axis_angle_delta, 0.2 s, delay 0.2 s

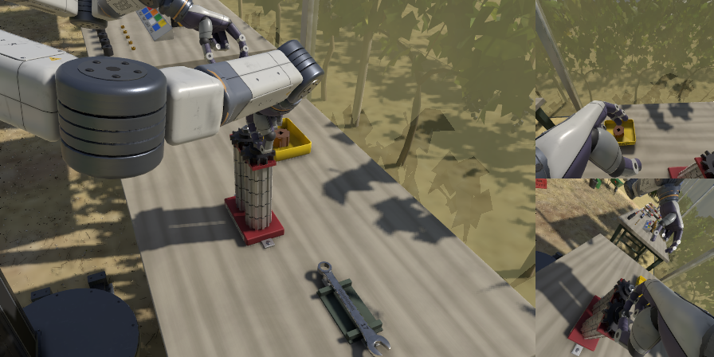R 544 -227 217, -1 -1 -100, 3 100 -1, 4, tips 18 32 106, 18 60 108, 7 43 65, -10 41 57, -22 40 52. L 575 40 292, 15 -55 -82, -96 -26 0, 69, tips 15 -5 124, 24 -89 126, 6 -89 125, -10 -40 66, -21 -39 59. Base. Camera 274 -877 677, 32 73 -61, 92 -40 1

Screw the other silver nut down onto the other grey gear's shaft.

right position: -0.1 -0.2 -0.1; rotation: 0.00 -0.01 -1.00 37.8; gripper: 0.0; thumb: 0.0 0.6 -0.3; index: 0.1 -0.9 -0.5; middle: 0.0 0.1 -0.2; ring: 0.0 0.1 -0.1; little: 0.0 0.1 -0.1
left position: 0.0 0.0 0.0; gripper: 6.8; thumb: 0.0 0.0 0.0; index: 0.0 0.0 0.0; middle: 0.0 -0.1 0.0; ring: 0.0 0.0 0.0; little: 0.0 0.0 -0.1
base: 0.0 0.0 0.0
